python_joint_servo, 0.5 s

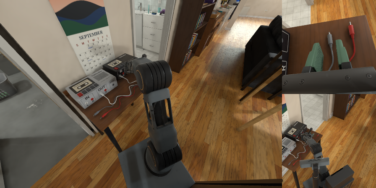R joints 6 25 97 -72 47 -76, 599 -188 48, 38 -74 -55, -89 -46 0, 29. Torso joints 181. Base. Camera 11 132 488, 61 -30 -73, -45 -89 0
arm.servo_j([0.103, 0.430, 1.690, -1.257, 0.829, -1.319])
arm.gripper.move(0.029)
torso.move(0.181)
base.move(0.000, 0.000, 0.000)

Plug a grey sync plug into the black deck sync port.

arm.servo_j([0.168, 0.510, 1.633, -1.303, 0.755, -1.321])
